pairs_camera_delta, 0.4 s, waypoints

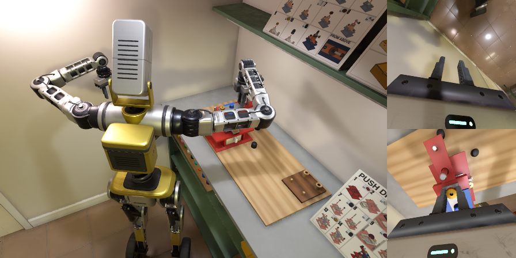R 254 -144 1275, 0 75 66, 30 63 -72, 23. L -468 -191 1335, -1 75 66, -59 53 -61, 32. Base. Camera 987, 0 -75 -66

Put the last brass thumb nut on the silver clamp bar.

R: position x=-1 y=+1 z=+1 rotation rx=+0.3 ry=+37.9 rz=+33.4 grip=-23 | L: position x=+0 y=+0 z=+0 | base forward=+0 left=+0 turn_left=+0.0
